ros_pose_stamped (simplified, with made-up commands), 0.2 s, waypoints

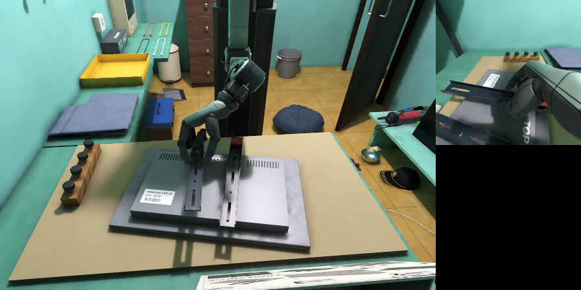R 594 -29 104, 61 4 -79, 7 -100 0, 16, tips 18 32 148, 25 80 150, 8 54 76, -13 51 67. Base. Camera 1128 142 595, -76 -16 -62, -20 98 -1
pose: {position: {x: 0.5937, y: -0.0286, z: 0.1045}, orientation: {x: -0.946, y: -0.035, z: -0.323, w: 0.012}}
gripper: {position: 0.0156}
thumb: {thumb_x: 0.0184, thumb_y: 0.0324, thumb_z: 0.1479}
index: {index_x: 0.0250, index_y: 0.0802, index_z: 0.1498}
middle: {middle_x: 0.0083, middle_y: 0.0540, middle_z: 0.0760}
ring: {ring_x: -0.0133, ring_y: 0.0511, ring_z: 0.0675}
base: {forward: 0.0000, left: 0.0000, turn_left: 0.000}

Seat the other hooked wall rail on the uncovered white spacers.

pose: {position: {x: 0.5937, y: -0.0287, z: 0.1044}, orientation: {x: -0.948, y: -0.025, z: -0.317, w: 0.014}}
gripper: {position: 0.0003}
thumb: {thumb_x: 0.0260, thumb_y: 0.0645, thumb_z: 0.1369}
index: {index_x: 0.0263, index_y: 0.0472, index_z: 0.1365}
middle: {middle_x: 0.0083, middle_y: 0.0539, middle_z: 0.0752}
ring: {ring_x: -0.0133, ring_y: 0.0519, ring_z: 0.0676}
base: {forward: 0.0001, left: 0.0000, turn_left: 0.000}
